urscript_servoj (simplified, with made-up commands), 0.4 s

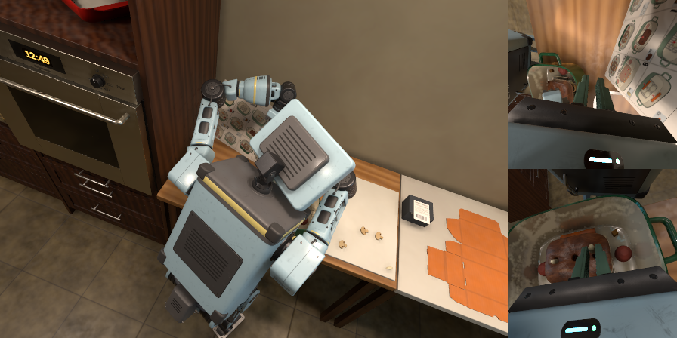R joints 134 -7 -108 81 149 -99 57, 311 51 994, -66 -28 -70, -39 92 -1, 12. L joints 147 40 -102 91 126 -111 -28, 457 236 1114, -31 5 -95, 94 16 -30, 15. Torso joints 399. Base. Camera -431 -294 2081, 54 34 -77, 67 -73 15
right: servoj([2.3378, -0.1237, -1.8825, 1.4129, 2.5936, -1.7271, 1.0024])
right: rq_move(226)
left: servoj([2.5723, 0.6916, -1.7852, 1.5901, 2.1939, -1.9287, -0.4824])
left: rq_move(221)
set_torso([0.399])
set_base([0.000, 0.000, 0.0000])

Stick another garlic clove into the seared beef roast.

right: servoj([2.3221, -0.1285, -1.8900, 1.4067, 2.5805, -1.7206, 0.9976])
right: rq_move(229)
set_base([0.000, 0.000, 0.0001])
